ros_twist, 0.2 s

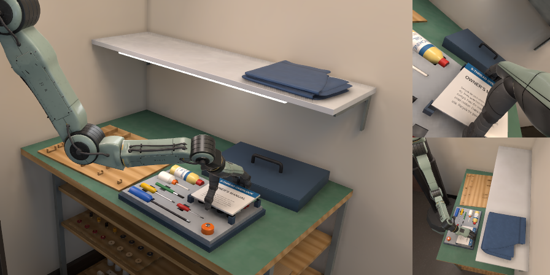R 690 17 860, 9 4 -100, 71 70 9, 115, tips 21 -25 140, 27 135 143, 6 134 145, -16 134 142. Base. Camera 467 -1253 1625, 11 91 -40, 99 -9 6

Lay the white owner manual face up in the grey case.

twist: {linear: {x: -0.013, y: 0.014, z: -0.001}, angular: {x: -0.01, y: 0.01, z: 0.00}}
gripper: {position: 0.115}
thumb: {thumb_x: 0.000, thumb_y: 0.000, thumb_z: 0.000}
index: {index_x: 0.000, index_y: 0.000, index_z: 0.000}
middle: {middle_x: 0.000, middle_y: 0.000, middle_z: 0.000}
ring: {ring_x: -0.001, ring_y: -0.008, ring_z: 0.004}
cmd_vel: {linear: {x: 0.000, y: 0.000}, angular: {z: 0.00}}
